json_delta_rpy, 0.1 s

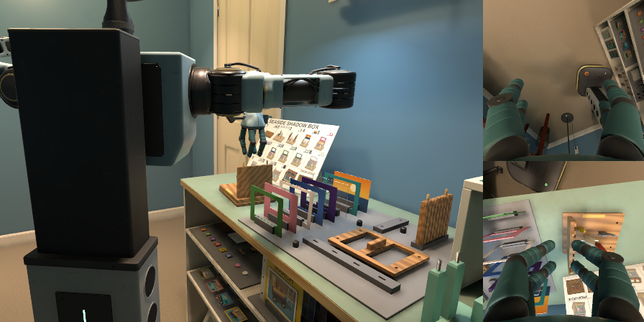R 387 -282 1012, 1 0 -100, 89 46 1, 23, tips 19 -20 131, 19 19 131, -19 19 131, -19 -20 131. L 385 422 1132, 0 0 -100, 0 -100 0, 112, tips 19 66 131, 19 -66 131, -19 -66 131, -19 66 131. Base. Camera -639 -319 1203, 97 7 -21, 7 -100 2

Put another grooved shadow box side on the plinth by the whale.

{"right": {"position": {"x": -11.2, "y": -20.3, "z": 0.1}, "rotation": {"roll": -0.2, "pitch": -0.2, "yaw": 0.5}, "grip": 0.21}}
